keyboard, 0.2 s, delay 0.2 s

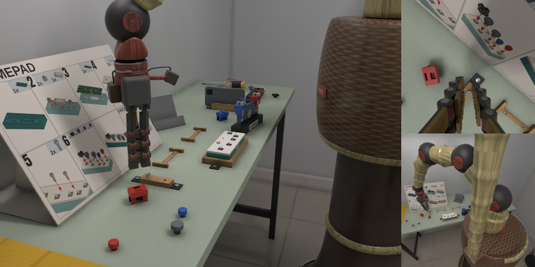R -133 318 708, 1 100 1, -38 0 93, 13. Base. Camera 382, 0 35 94, 100 0 0

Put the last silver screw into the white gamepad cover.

-
